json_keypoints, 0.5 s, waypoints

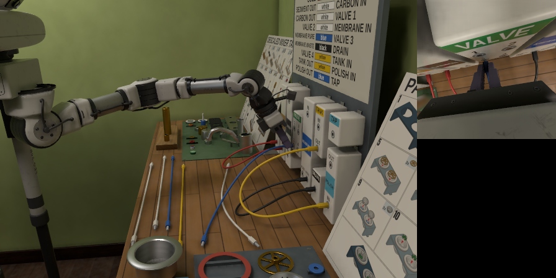R 955 73 140, 50 0 -87, 0 -100 0, 11. Base. Camera 659 -950 505, 5 95 -31, 100 -6 -4
{"arm": {"points": [895.5, 72.1, 243.7, 955.0, 88.0, 139.6, 955.0, 57.2, 139.5]}, "base": [0.0, 0.0, 0.000]}

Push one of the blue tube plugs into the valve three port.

{"arm": {"points": [903.0, 72.9, 242.2, 964.1, 83.3, 139.0, 964.2, 63.1, 138.9]}}
